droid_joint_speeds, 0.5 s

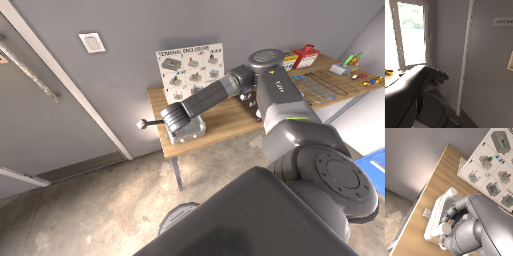R joints 95 42 -109 129 47 -87 112, 405 -157 87, 0 1 -100, 94 -33 -1, 17, tips 14 29 124, 24 62 126, 6 61 125, -10 43 56, -22 41 51. L joints 77 122 -30 139 75 -71 102, 294 444 448, 74 -9 -66, -40 -86 -33, 96, tips 15 12 123, 21 -106 124, 4 -106 125, -13 -107 122, -28 -104 102. Torso joints 347. Base. Head -32 50. Camera 58 -40 554, 53 -34 -78, -54 -84 1

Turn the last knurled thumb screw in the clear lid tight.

[0.08, -0.37, -0.03, -0.33, 0.59, -0.44, 1.00, 0.97, 0.000, 0.000, 0.000, 0.000, 0.000, 0.000, 0.000, 0.000, 0.000, 0.000, 0.000, 0.000, 0.000, 0.000, 0.000, -0.01, -0.01, 0.04, -0.01, 0.02, -0.02, -0.01, 0.00, 0.000, 0.000, 0.000, 0.000, 0.000, 0.000, 0.000, 0.000, 0.000, 0.000, 0.000, 0.000, 0.000, 0.000, 0.000, -0.006, 0.000, 0.000, 0.000, 0.00, 0.00]
